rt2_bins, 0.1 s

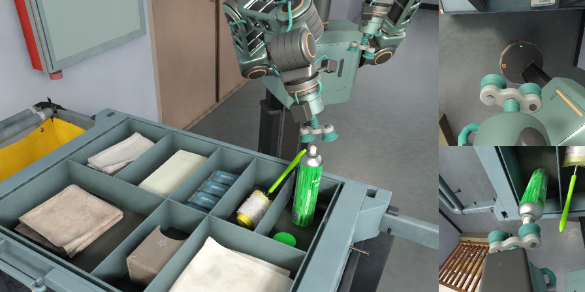R 673 -329 1258, 24 30 -92, -73 -58 -38, 40. L 386 -58 1313, -4 -12 -99, -89 -45 9, 40. Camera 1252 -706 1665, -81 23 -54, 27 96 0

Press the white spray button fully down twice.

0 128 132 127 121 131 126 0 128 128 128 128 128 128 0
